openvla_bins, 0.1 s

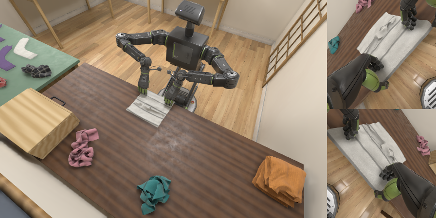R -132 -149 1139, -2 41 91, -19 89 -40, 44, tips 15 17 124, 21 76 125, 4 75 125, -13 78 122, -28 80 109. L 49 -70 1096, 7 45 89, 70 -66 28, 45, tips 15 -16 125, 21 -76 126, 4 -77 125, -12 -77 122, -28 -79 109. Base. Camera 886, 5 -56 -83

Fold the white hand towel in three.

129 127 128 121 128 131 124 128 128 128 128 128 128 128 129 127 128 128 128 128 128 128 129 128 128 123 123 129 124 128 128 128 128 128 128 128 128 128 128 128 128 128 128 128 128 128 128
